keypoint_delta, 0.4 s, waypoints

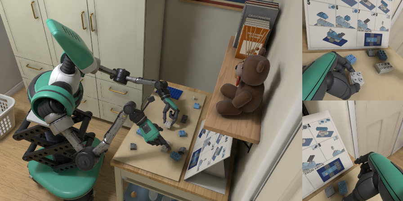R 108 904 789, 65 73 20, 28 1 -96, 72, tips 15 -12 123, 15 106 124, 6 44 75, -10 40 66, -21 39 60. L 144 1007 1000, -26 66 -70, -94 0 35, 13, tips 14 -28 124, 16 -68 125, 6 -44 67, -10 -40 60, -21 -40 54. Base. Camera 1057, 3 65 76, 100 -5 0

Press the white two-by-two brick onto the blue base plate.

R500500500501499496498499504t500500500i500500500m500499501r500500500l500500501 L468489602590498474569498501t507460481i506539480m500500496r500499497l500499498 B500500500
